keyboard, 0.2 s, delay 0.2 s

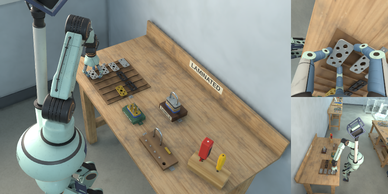R -262 1299 1460, 0 100 0, 84 0 54, 68, tips 0 -29 147, 42 24 147, -42 25 147. Base. Camera 1317, 4 71 70, 100 -5 0

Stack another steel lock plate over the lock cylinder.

> d23 r10 s27 x15
